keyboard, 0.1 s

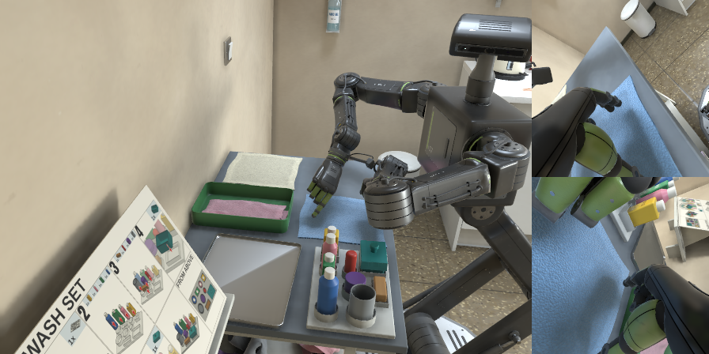R 162 776 1272, -44 90 8, -18 0 -98, 71, tips 15 -12 123, 15 104 124, 6 43 74, -10 40 66, -22 39 59. L 329 774 1234, -20 98 4, -17 1 -99, 96, tips 15 11 123, 24 -105 124, 7 -105 125, -10 -40 66, -21 -39 59. Base. Camera 818, 0 47 88, 100 -1 0

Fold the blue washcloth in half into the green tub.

R> f2 x1 L> f2 x1
